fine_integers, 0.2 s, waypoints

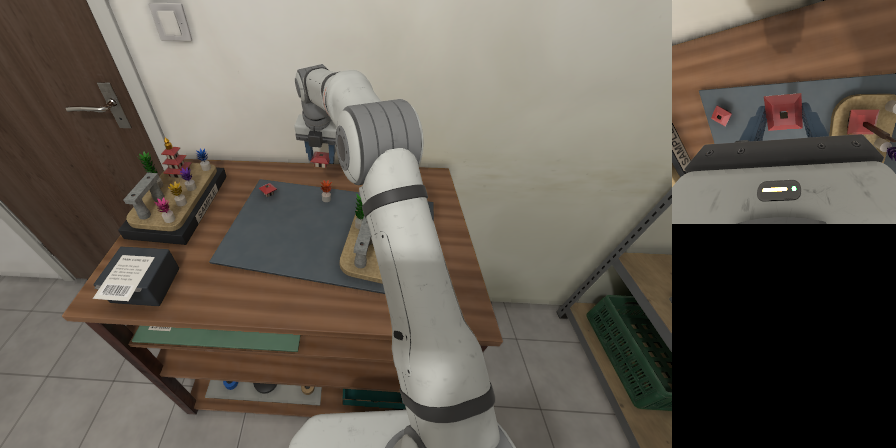R 774 152 145, 21 -5 -98, -25 -97 -1, 49. Camera 5 147 651, 71 -3 -71, -5 -100 0
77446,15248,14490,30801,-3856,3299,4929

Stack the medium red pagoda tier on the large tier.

74370,10894,15957,30721,-4255,3288,3932
